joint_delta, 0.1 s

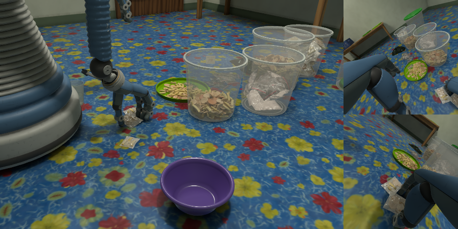R joints 45 -2 -2 47 -8 39 -2, 466 -211 26, -1 0 -100, 98 21 -1, 79, tips 27 22 198, 37 128 200, 7 127 200, -22 128 194. L joints 86 3 37 108 27 68 -39, 503 17 405, 0 0 -100, -100 0 0, 154, tips 26 17 196, 37 -167 198, 7 -168 200, -22 -169 194. Torso joints 67. Camera -35 -1237 679, 50 71 -49, 82 -57 1

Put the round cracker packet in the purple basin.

R500499500501501500499498t500503500i501497500m500497500r500497500
